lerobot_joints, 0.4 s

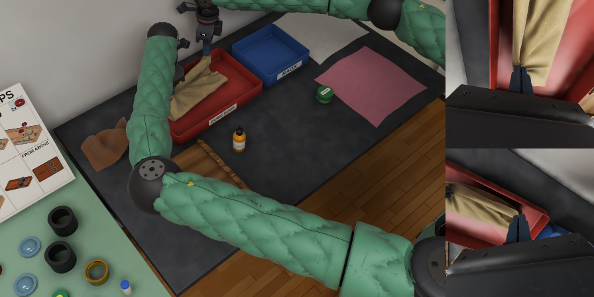R joints 88 10 -92 53 92 -84 2, 1013 28 89, 0 5 -100, 65 -76 -4, 2. L joints 84 30 -89 69 86 -85 -51, 976 200 48, 0 0 -100, -100 0 0, 1. Torso joints 668. Base. Camera 106 683 1091, 46 -37 -81, -62 -78 0
{"right_j1.pos": 88.0, "right_j2.pos": 9.8, "right_j3.pos": -92.3, "right_j4.pos": 52.8, "right_j5.pos": 91.9, "right_j6.pos": -84.1, "right_j7.pos": 2.0, "right_grip.pos": 2, "left_j1.pos": 84.0, "left_j2.pos": 30.3, "left_j3.pos": -89.4, "left_j4.pos": 69.4, "left_j5.pos": 85.5, "left_j6.pos": -85.4, "left_j7.pos": -50.5, "left_grip.pos": 1, "t1.pos": 668.2, "forward.pos": 0.0, "left.pos": 0.0, "turn_left.pos": 0.0}

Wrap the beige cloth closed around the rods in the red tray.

{"right_j1.pos": 89.0, "right_j2.pos": 10.5, "right_j3.pos": -94.2, "right_j4.pos": 54.0, "right_j5.pos": 93.8, "right_j6.pos": -83.2, "right_j7.pos": -2.2, "right_grip.pos": 0, "left_j1.pos": 84.3, "left_j2.pos": 31.2, "left_j3.pos": -89.1, "left_j4.pos": 69.7, "left_j5.pos": 85.6, "left_j6.pos": -85.9, "left_j7.pos": -51.0, "left_grip.pos": 3, "t1.pos": 674.7, "forward.pos": 0.1, "left.pos": 0.0, "turn_left.pos": 0.0}
